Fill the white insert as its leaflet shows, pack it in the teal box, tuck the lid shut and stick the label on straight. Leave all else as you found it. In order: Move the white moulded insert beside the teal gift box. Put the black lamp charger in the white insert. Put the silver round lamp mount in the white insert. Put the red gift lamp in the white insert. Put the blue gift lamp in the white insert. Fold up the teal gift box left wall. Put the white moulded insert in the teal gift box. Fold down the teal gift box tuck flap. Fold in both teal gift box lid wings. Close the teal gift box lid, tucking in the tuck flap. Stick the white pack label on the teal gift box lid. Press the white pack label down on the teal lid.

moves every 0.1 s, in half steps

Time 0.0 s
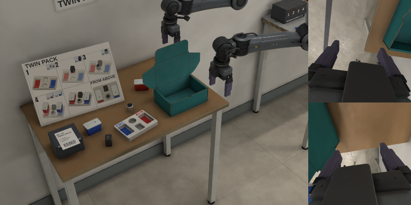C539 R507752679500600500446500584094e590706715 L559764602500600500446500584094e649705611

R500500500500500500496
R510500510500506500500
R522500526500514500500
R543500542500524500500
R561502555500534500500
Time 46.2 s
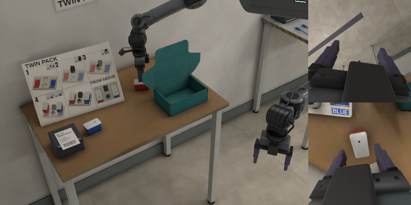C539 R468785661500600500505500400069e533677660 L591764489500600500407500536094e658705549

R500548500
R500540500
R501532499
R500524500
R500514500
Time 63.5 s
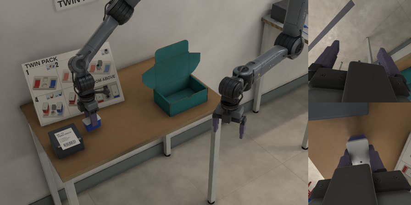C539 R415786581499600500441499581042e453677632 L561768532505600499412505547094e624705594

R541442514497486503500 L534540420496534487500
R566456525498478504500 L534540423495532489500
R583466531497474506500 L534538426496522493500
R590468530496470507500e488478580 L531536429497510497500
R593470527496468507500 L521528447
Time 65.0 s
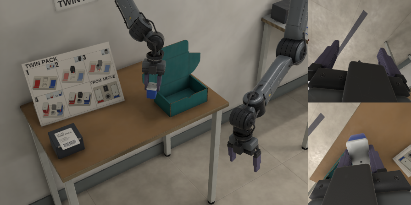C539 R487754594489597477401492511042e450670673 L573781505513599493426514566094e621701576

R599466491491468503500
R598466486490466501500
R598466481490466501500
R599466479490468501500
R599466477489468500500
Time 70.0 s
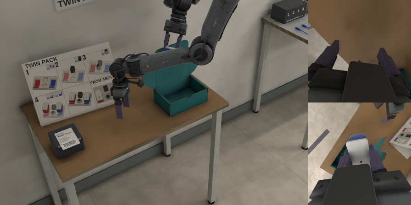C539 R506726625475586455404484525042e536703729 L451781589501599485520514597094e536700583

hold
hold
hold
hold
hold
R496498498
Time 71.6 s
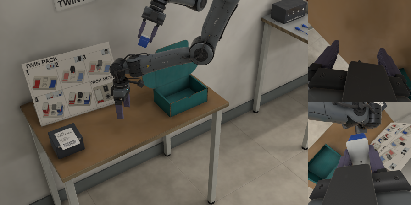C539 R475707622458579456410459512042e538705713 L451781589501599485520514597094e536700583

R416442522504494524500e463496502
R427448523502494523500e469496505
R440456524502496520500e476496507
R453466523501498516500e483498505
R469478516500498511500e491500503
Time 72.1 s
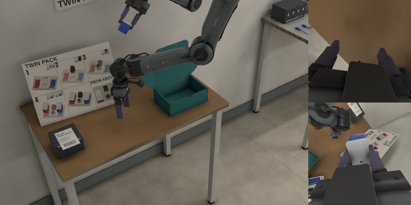C539 R456694628445571455419442507042e533705712 L451781589500599485520514597094e536700583

R481488510501498507500e493500504
Re496498504
hold
R500500500
hold
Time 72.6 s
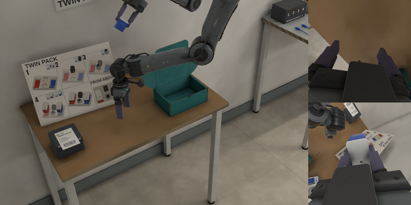C539 R454692629444569455421439506042e532705713 L451781589501599485520514597094e536700583

R500500500
R508516506503500494500
R520534515509500489500
R532558525515500480500
R540576533522500474500
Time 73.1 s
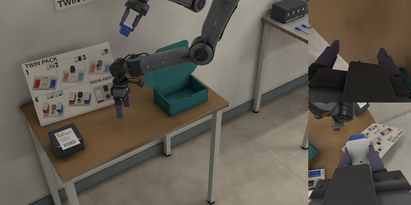C539 R459702634452579462414448501042e537705711 L451781589501599485520514597094e536700583

R549586536525500471500
R552586539525498471500
R552586539526486469500
R553586535526470469500
R554586536529458472500
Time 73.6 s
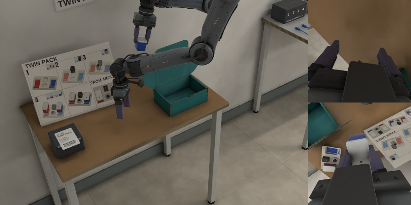C539 R474726644481596479406477476042e551705706 L451781589501599485520514597094e536700583

R553586541532452475500
R549584542532450481500
R546582539527448485500
R546584539519448490500
R546582536509450497500
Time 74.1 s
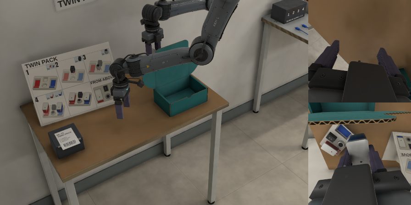C539 R487750655500600499428500431042e556705709 L451781589501599485520514597094e536700583

R545582535503450500500
R543582533500448500500
R540578531499450501500
R539574529499454501500
R531560526499464499500
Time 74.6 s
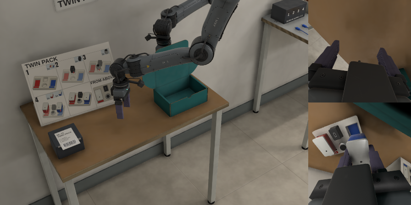C539 R499772664500600500467500405042e559703726 L451781589501599485520514597094e536700583

R522542517499474499500
R513522507500486500500
hold
hold
hold
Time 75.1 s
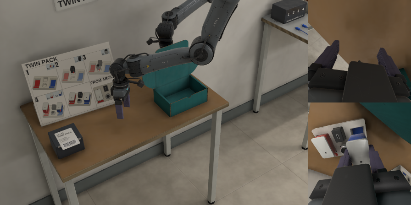C539 R501776666500600500476500403042e558702731 L451781589501599485520514597094e536700583

R500520497
R500542497
R499550501
R499550501
R500542500
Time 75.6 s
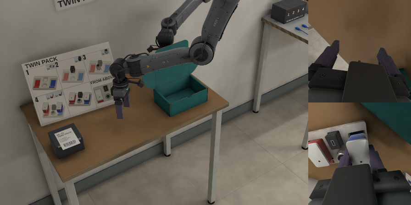C539 R501788666500600500476500403042e551702733 L451781589501599485520514597094e536700583

R500532500
R501526499
R501524499499500501514
R499514499
hold
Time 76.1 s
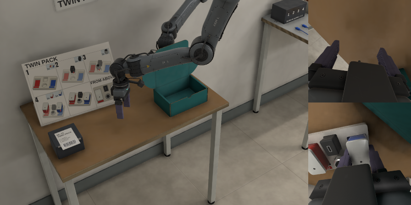C539 R501794666500600500476500403042e547702733 L451781589501599485520514597094e536700583

R499502499500500500500
hold
hold
hold
hold
hold
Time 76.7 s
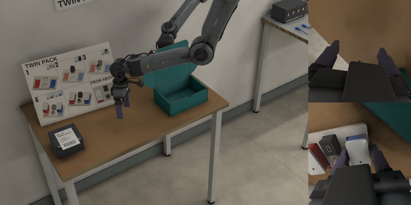C539 R501794666500600500476500403056e547703733 L451781589501599485520514597094e536700583

R500480500 L515490507503514500460
R501460501 L535478519506532500460
R503448500 L560472528509546497460
R501440499 L573470535510558496500
R500448500 L583474540510562496500
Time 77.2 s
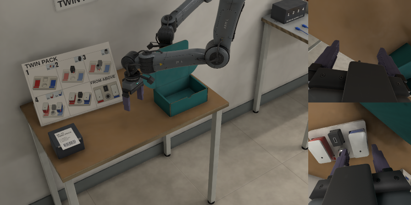C539 R501781666499600499476499403056e553702733 L465775596497600493557507582094e551704582

R500462500 L590480541510562496500
R500482503 L592486544509556495500
R500494500 L591492543507546493460
L587496541504528496466
L583498537503510497500
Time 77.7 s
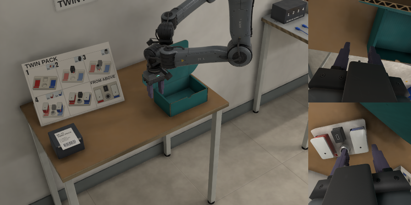C539 R501777666500600500476500403056e556702731 L490771608499600500585501553040e574705585

L565498527501502499500
L542500521
R497500500 L520500509
L506500503
hold
hold
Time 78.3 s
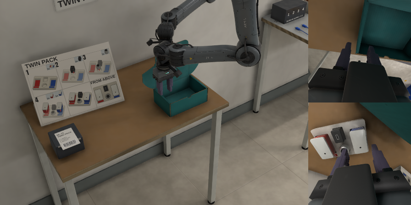C539 R501777666500600500476500403056e556702731 L498771611500600500585500553040e582704583

L501516501
L501532501
L500544500
L499550501
L500548500
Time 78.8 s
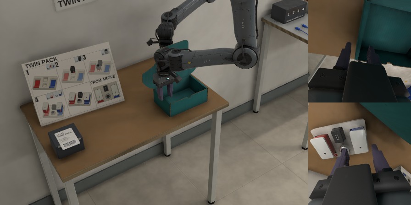C539 R501777666500600500476500403056e556702731 L498781612500600500585500553040e578704579

L500542500
L500534500
L500524500
L501512499
L501504499
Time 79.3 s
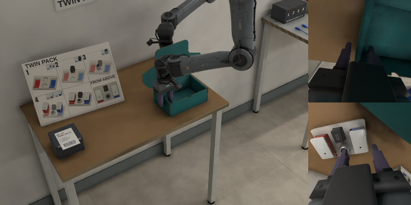C539 R501777666500600500476500403056e556702731 L498789612500600500585500553040e575704576

hold
L500500500500500500460
hold
hold
hold
hold
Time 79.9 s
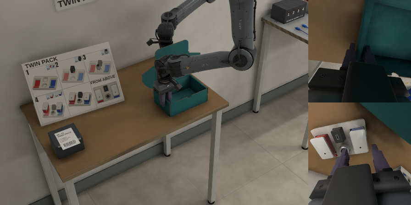C539 R501777666500600500476500403056e556702731 L498789611500600500585500553016e575704576

hold
hold
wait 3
L500482500
L501464499
L506460483500498500500
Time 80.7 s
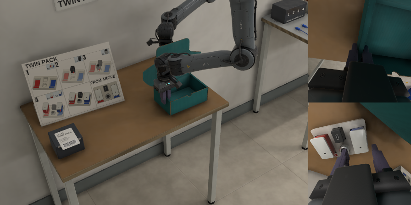C539 R501777666500600500476500403056e556702731 L498785611500600500585500553013e577704577

L511464462500494500500
L520472437500490500500
L524478418501488499500
L523480409500486497500
L520480406499482499500
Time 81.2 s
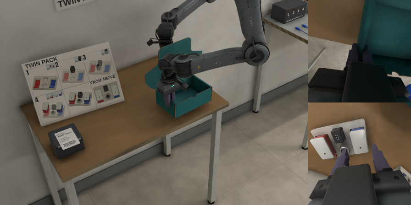C539 R501777666500600500476500403056e556702731 L504777593500600500579500561013e589702582

L512478403499480501500
L503480402500478500500
L486484408499472499500
L462488420499466499500
L433496451500464500500
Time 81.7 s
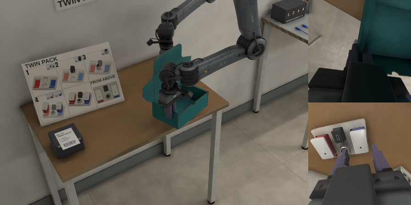C539 R501777666500600500476500403056e556702731 L502772567500600500562500579013e584703594

L410508490500466500500
L405514522500478500500
L410516542500492500500
L420518555
L424520562
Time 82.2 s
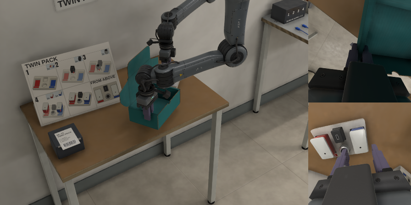C539 R501777666499600500476500403056e556702732 L478776573501600499547500588013e565706585

L427520565
L435518562501500501500
L451518550
L467522535
L483524519
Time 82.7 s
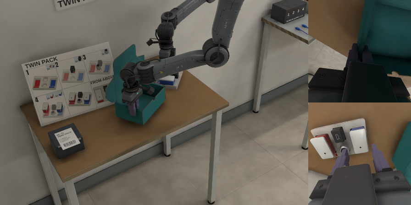C539 R501777666499600500476500403056e556702731 L462783588501600500547500588013e549704584

L493526510
L497526503
L497524500500500500527
L500514500
hold
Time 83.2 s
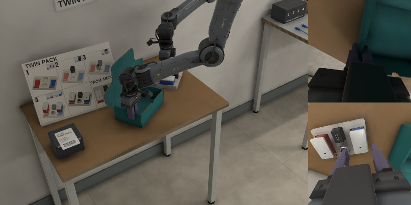C539 R501777666500600500476500403056e556702731 L461789589500600500547500588013e545703583

hold
hold
hold
hold
hold
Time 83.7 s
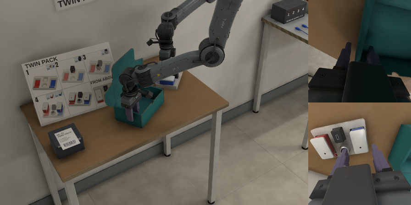C539 R501777666500600500476500403056e556702731 L461789589500600500547500588040e546703583

R523500500500518500470 L500480500
R547502500500538500500 L500456500
R568502501499554499500 L503440503
R576502504500568500500 L503432506500498500486
R581502506500572500500 L512436524500496500500
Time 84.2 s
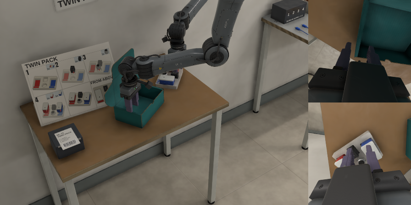C539 R517778666500600500434500425026e561699740 L462774590500600500546500589040e550704586

R576502507500572500500 L527446546501494499500
R569502509500574500500 L540458567501492499500
R562502510500574500500 L545468579500492500500
R556502510500574500500e515488519 L548478584500490500500
R553504512500574500500e521490510 L551488587501490499500
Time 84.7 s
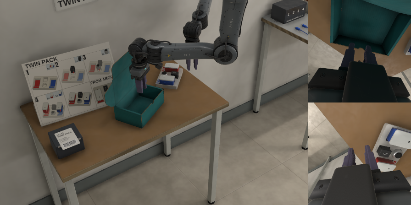C539 R535778669500600500401500487026e563694749 L473765610500600500539500592026e560705591

R546502514500574500500e522490509 L551496587501492499500
R538502516500574500500e527490505 L549504589501492499500
R532502516500574500500 L549512586501490499500
R528502518500574500500 L551520585500490500500
R521502519500572500500 L549528583500492500500
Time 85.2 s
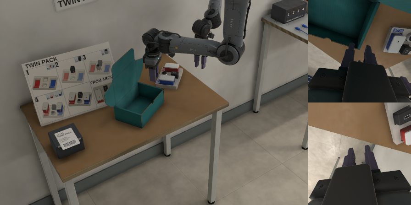C539 R544779674500600499417500556026e573691750 L487768635500600500531500595026e565706590

R515502522500572500500 L545536579503492500500
R509502524500574500500 L540544573503492500500
R504502524500574500500 L537548564501492499500
R497502525500572500500 L526542547
R492502527500572500500 L518530530501496501500
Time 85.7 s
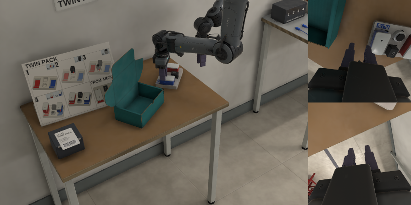C539 R545779681500600499475501597026e592684743 L497779652501600501525499597026e563706592

R485502528500574500500 L508514514
R475502535500570500500
R454504547499552501500
R434504561499532501500
R422502563500514500500
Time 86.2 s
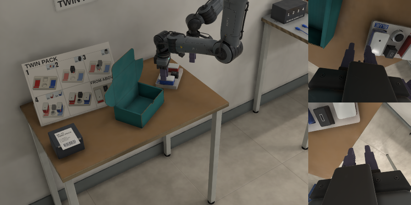C539 R533780694500600499524501597026e604680729 L497780653500600502524498597026e563706592

R417502561 L500500500
R417502555
R421502548
R438500537497500500500
R457500525
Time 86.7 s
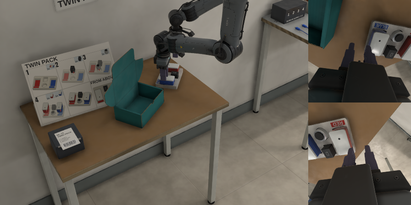C539 R513781707500600497524503597026e596689713 L497780653500600502524498597026e563706592

R480502511
hold
hold
hold
hold
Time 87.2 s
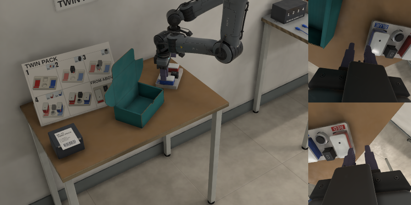C539 R511781707500600497524503597026e595690712 L498780653500600502524498597026e563706592

R497498500501500501500
R494498500e497502525
R492498500e492504541
R490498498500500503500e488502553
R496500498e486500561
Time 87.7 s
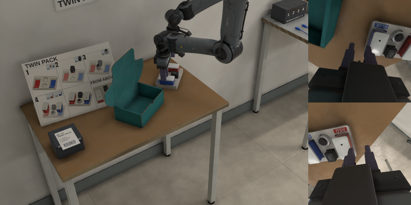C539 R509780707498600498524502597026e593691721 L497780653500600502524498597026e563706592

R503500500499500499500e485500559
R507500502500500497500e483500549
R508500503e486498538
R508500500e492498521
R504500502499500499500e497500506 L500500500
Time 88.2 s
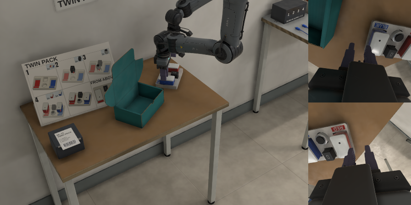C539 R511780708499600498524502597026e589690734 L498780653500600502524498597026e563706592

Re500500497
hold
hold
B500500499
B498503489
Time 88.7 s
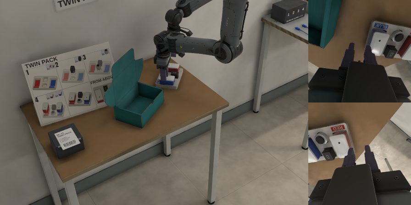C539 R511780708499600498525502597026e589690733 L497780653500600502524498597026e563705592

B496508472
B493513456
B492516447
B492516447
B493513455
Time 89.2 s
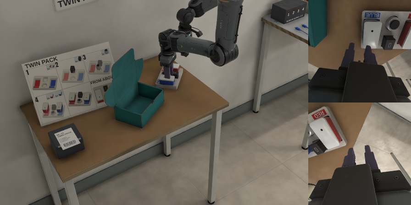C539 R527780709499600498541502591026e606690722 L504781658500600502541498591026e558705587

B495508469
hold
hold
hold
hold
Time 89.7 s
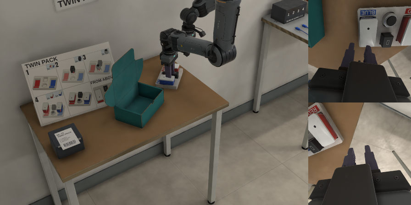C539 R530780710499600498544502590026e612690718 L505780659500600502544498590026e556705586

hold
hold
R497500500 L497500497500498500500
R479500498500494500500 L485500487500488500500
R458500496500486500500 L471500475500476500500
R435500493500478500500 L464500471500472500500
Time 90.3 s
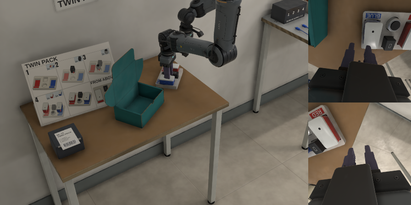C539 R525780709499600498540502592026e608693717 L502780656500600502535498594026e556706586

R427500493500476500500 L471500475500476500500
R436498494500480500500 L483500486500486500500
R458498496500486500500
R479500498500492500500
hold
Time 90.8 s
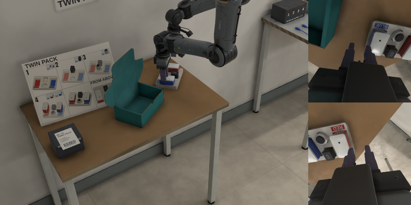C539 R511780708499600498524502597026e595699715 L497780652500600502524498597026e556705586

L501500499
hold
hold
Re497500511
R499500499
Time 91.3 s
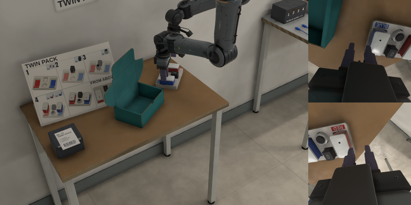C539 R511780707499600498524502597026e594699716 L498780652500600502524498597026e557706586

Re490500518
hold
hold
hold
R501520501 L500518500
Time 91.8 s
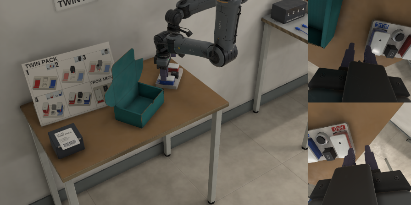C539 R511780707499600498524502597026e593699718 L498780652500600502524498597026e557705586

R501538504 L499536501
R501550504 L499550501
R500556503 L500556500
R501554501 L500554500
R500548500500500500500 L499548501
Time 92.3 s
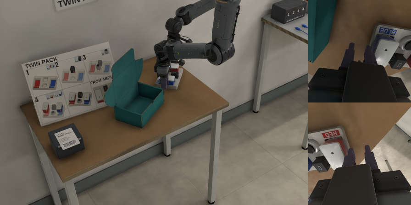C539 R511794708500600498524502597026e588699727 L497794653500600502524498597026e554705589

R499538499 L500540500
R500528497 L500528500
R500516494 L501514507
R499506490 L503504511
R496500487 L503500511
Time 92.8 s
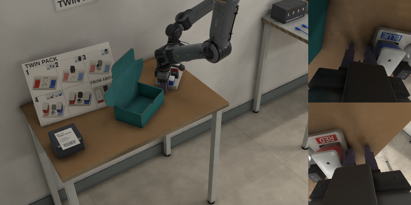C539 R511801707500600498524502597026e585700727 L498800654500600502524498597026e551705593

R497498489 L504500510
R497498491
L503500509
hold
hold
R497482491 L503482509
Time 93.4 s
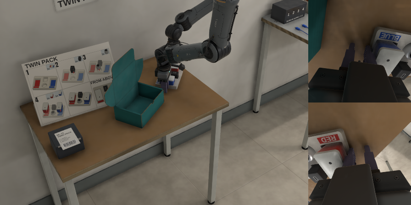C539 R511801706500600499524501597025e585700727 L498800654500600501524499597025e551705593

R497464491 L503464509
R497454491 L504454507
R497452489 L503452506
R500450483 L506450500
R506448475 L509448492
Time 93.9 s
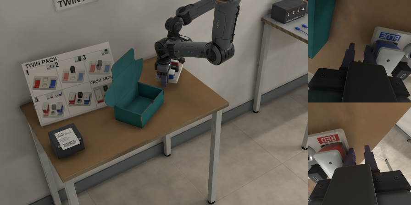C539 R511789705500600499524501597024e590699724 L498789653500600501524499597025e555705588

R512446461497502500500 L513446479501504499500
R517442448497504500500 L515442466
R515442441499504501500 L514442459503504500500
R515444438499504501500 L514442456503506500500
R513446435496504501500 L509444455501506499500
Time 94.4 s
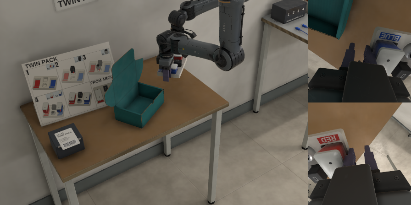C539 R516774694500600500527500596024e598697719 L501774642500600501527499596025e563705577

R507448432496504501500 L505448451501506499500
R503450428497504500500 L501452446
R499454426499506501500 L497456445501506499500
R496460424497506503500 L490460443501506499500
R489464422496504501500 L486466442503506500500
